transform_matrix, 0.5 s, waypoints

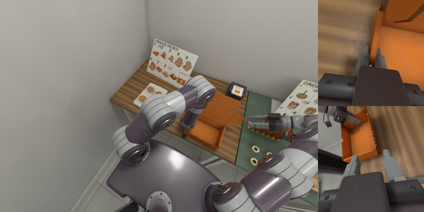R 525 -277 202, -11 80 -59, 97 -5 -25, 50. L 428 40 38, 48 0 -88, 1 -100 0, 13. Base. Camera 3 33 836, 46 27 -84, 50 -87 0
right matrix: 0.234 0.966 -0.114 0.525 0.602 -0.052 0.796 -0.277 0.763 -0.255 -0.594 0.202; gripper: 0.050
left matrix: 0.880 0.007 0.476 0.428 0.006 -1.000 0.003 0.040 0.476 0.000 -0.880 0.038; gripper: 0.013
base: 0.000 0.000 0.000

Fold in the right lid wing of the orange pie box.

right matrix: 0.230 0.964 -0.136 0.524 0.608 -0.033 0.793 -0.225 0.760 -0.265 -0.594 0.161
left matrix: 0.880 0.008 0.475 0.429 0.006 -1.000 0.005 0.040 0.475 -0.001 -0.880 0.038; gripper: 0.008
